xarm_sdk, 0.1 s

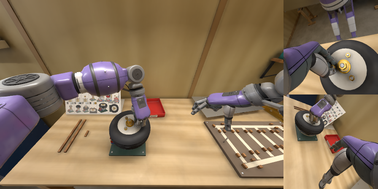R 416 -266 1070, 0 0 -100, 70 71 0, 96, tips 15 -12 123, 23 106 124, 6 106 125, -10 40 66. L 471 22 996, 23 13 -96, 84 46 27, 8, tips 16 -36 124, 25 -59 126, 6 -58 125, -10 -41 61. Base. Head 0 34. Camera 165 0 1358, 83 0 -56, 0 -100 0
right.set_servo_cartesian([416.1, -265.8, 1069.6, 179.9, 0.1, 135.2])
right.set_gripper_position(850)
right.move_thumb(15.3, -12.2, 122.9)
right.move_index(23.5, 106.0, 124.1)
right.move_middle(6.2, 106.4, 125.5)
right.move_ring(-9.7, 40.5, 66.0)
left.set_servo_cartesian([470.6, 22.4, 995.8, 164.5, -0.3, 118.9])
left.set_gripper_position(68)
left.move_thumb(15.7, -35.8, 124.0)
left.move_index(25.0, -58.6, 125.5)
left.move_middle(6.0, -58.3, 125.3)
left.move_ring(-9.9, -41.3, 60.5)
base.move(0.0, 0.0, 0.0)
head.move(0.1, 34.4)

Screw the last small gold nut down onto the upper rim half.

right.set_servo_cartesian([416.1, -265.6, 1069.7, 179.9, 0.2, 135.2])
right.move_thumb(15.0, -12.0, 122.8)
right.move_index(23.4, 106.3, 124.5)
right.move_middle(6.7, 106.8, 125.3)
right.move_ring(-9.7, 40.5, 65.9)
left.set_servo_cartesian([471.0, 22.3, 997.3, 164.7, 0.0, 147.0])
left.set_gripper_position(132)
left.move_thumb(15.7, -33.0, 124.0)
left.move_index(24.4, -63.6, 125.5)
left.move_middle(6.0, -62.0, 125.3)
left.move_ring(-9.9, -41.0, 59.8)
base.move(-0.2, -0.1, 0.0)
